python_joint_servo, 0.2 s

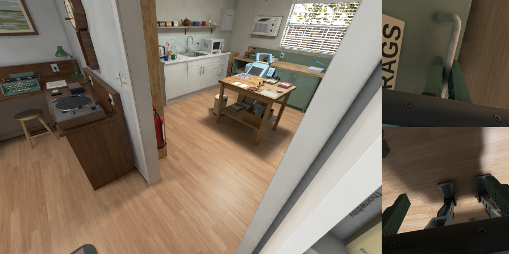R joints 108 9 -84 95 -99 92 -95, 437 38 388, -34 6 -94, -2 -100 -6, 110. L joints 56 32 -49 87 6 -25 -40, 576 167 184, 65 -34 -68, -72 -1 -69, 10. Torso joints 5. Base. Camera -3143 -1540 1604, 56 61 -57, 75 -66 3
right.servo_j([1.889, 0.164, -1.473, 1.663, -1.723, 1.597, -1.662])
right.gripper.move(0.110)
left.servo_j([0.975, 0.553, -0.848, 1.518, 0.100, -0.444, -0.705])
left.gripper.move(0.010)
torso.move(0.005)
base.move(0.000, 0.000, 0.000)

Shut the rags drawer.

right.servo_j([1.889, 0.164, -1.473, 1.662, -1.723, 1.597, -1.663])
left.servo_j([1.002, 0.536, -0.854, 1.491, 0.104, -0.434, -0.712])
left.gripper.move(0.000)
